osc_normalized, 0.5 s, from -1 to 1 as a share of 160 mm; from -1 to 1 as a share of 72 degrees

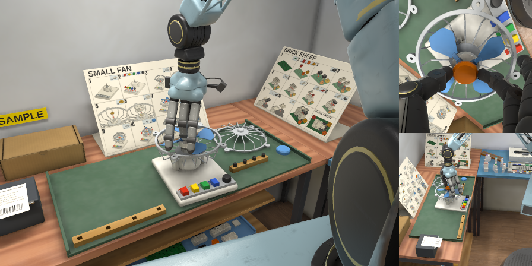R 724 3 158, 2 1 -100, -86 50 -2, 41, tips 0 -34 176, 30 95 176, 0 31 178, -30 96 176. Camera -49 235 566, 84 -29 -46, -32 -95 1

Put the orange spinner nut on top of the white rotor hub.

[0.001, 0.000, -0.037, 0.000, 0.000, 0.000, 0.65, 0.000, 0.000, 0.000, 0.000, 0.000, 0.000, 0.000, 0.000, 0.000, 0.000, 0.000, 0.000]
